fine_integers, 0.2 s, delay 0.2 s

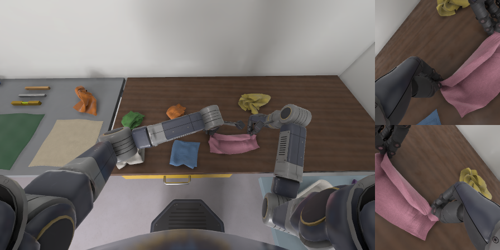R 459 -303 838, -19 0 -98, 94 31 -18, 0, tips 17 45 124, 23 54 127, 6 50 126, -13 47 122, -27 49 110. L 458 -120 839, -18 0 -98, -96 24 18, 0, tips 13 -49 122, 22 -55 127, 3 -49 125, -13 -46 122, -28 -49 109. Base. Head 0 57. Camera 103 -2 1470, 54 0 -84, 0 -100 0
45942,-30332,83826,-17589,-24114,1676,0,1695,4477,12365,2258,5432,12683,639,4971,12600,-1251,4696,12185,-2716,4934,10955,45818,-12034,83861,18492,-23521,-1692,0,1337,-4861,12235,2247,-5517,12704,347,-4867,12524,-1257,-4650,12182,-2784,-4917,10879,0,0,0,-9,10012

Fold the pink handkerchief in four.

46842,-30299,83018,-18297,-25049,424,0,2055,8151,10109,1893,2862,11378,482,3736,11887,-1250,4767,12183,-2708,4931,10955,46689,-12016,83048,19151,-24376,-384,0,2043,-8092,10154,1854,-2602,11297,504,-3799,11894,-1257,-4648,12184,-2775,-4914,10880,8,6,-1,-11,10010
